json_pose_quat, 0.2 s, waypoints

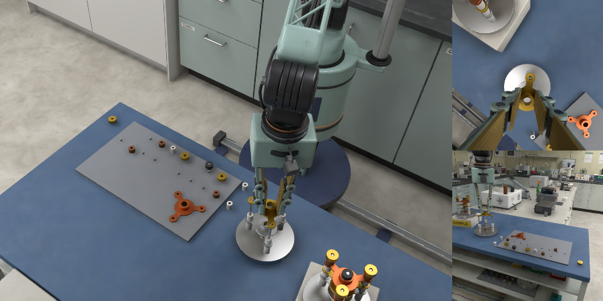R 842 59 1020, 0 0 -100, 37 -93 0, 27. Base. Camera 1555 172 1939, -65 -21 -73, -34 94 4
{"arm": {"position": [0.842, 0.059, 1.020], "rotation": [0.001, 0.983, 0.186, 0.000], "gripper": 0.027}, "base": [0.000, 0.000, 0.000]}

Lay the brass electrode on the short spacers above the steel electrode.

{"arm": {"position": [0.842, 0.060, 1.019], "gripper": 0.000}}
